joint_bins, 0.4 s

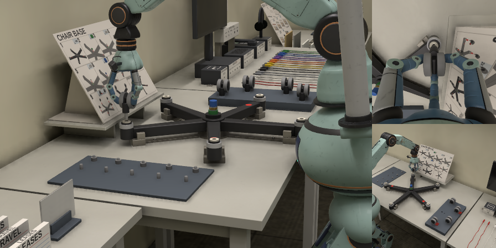R joints 4 44 73 3 55 24, 597 -38 136, 0 3 -100, 86 -51 -2, 36, tips 0 -27 146, 24 14 146, -20 13 145. Torso joints 285. Base. Camera -199 1598 582, 34 -90 -28, -94 -34 -2

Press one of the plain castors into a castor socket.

128 131 128 128 124 128 39 128 128 128 128 128 128 127 128 129 128 128 128 128
